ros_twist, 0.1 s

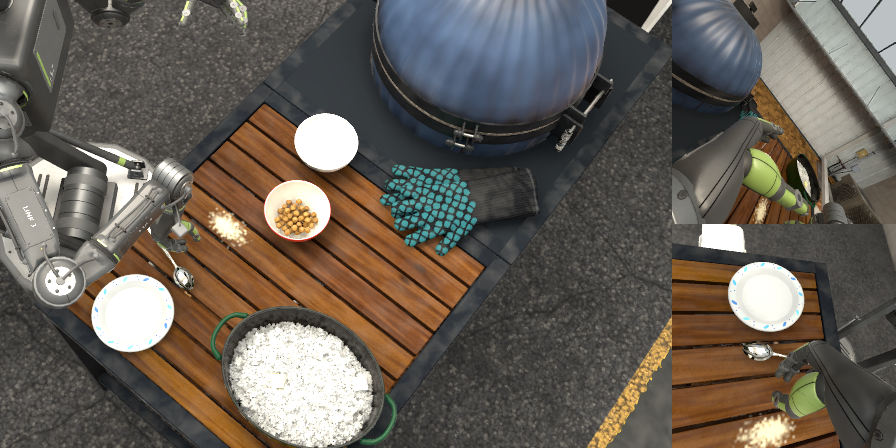R 386 -281 827, 51 3 -86, -81 -31 -50, 19, tips 15 30 124, 24 64 126, 6 65 125, -10 40 66, -21 39 60. L 409 89 1114, 14 -99 -3, -99 -14 5, 96, tips 15 12 123, 21 -106 124, 4 -106 125, -13 -107 122, -28 -104 102. Camera 616 -983 2546, 5 41 -91, 99 6 8

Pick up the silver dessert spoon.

right_twist: {linear: {x: -0.129, y: -0.029, z: -0.015}, angular: {x: -0.21, y: 0.41, z: 0.78}}
right_gripper: {position: 0.020}
right_thumb: {thumb_x: 0.000, thumb_y: 0.000, thumb_z: 0.000}
right_index: {index_x: 0.000, index_y: 0.000, index_z: 0.000}
right_middle: {middle_x: 0.000, middle_y: 0.000, middle_z: 0.000}
right_ring: {ring_x: 0.000, ring_y: 0.000, ring_z: 0.000}
right_little: {little_x: 0.000, little_y: 0.000, little_z: 0.000}
left_twist: {linear: {x: 0.000, y: 0.000, z: 0.000}, angular: {x: 0.00, y: 0.00, z: 0.00}}
left_gripper: {position: 0.096}
left_thumb: {thumb_x: 0.000, thumb_y: 0.000, thumb_z: 0.000}
left_index: {index_x: 0.000, index_y: 0.000, index_z: 0.000}
left_middle: {middle_x: 0.000, middle_y: 0.000, middle_z: 0.000}
left_ring: {ring_x: 0.000, ring_y: 0.000, ring_z: 0.000}
left_little: {little_x: 0.000, little_y: 0.000, little_z: 0.000}
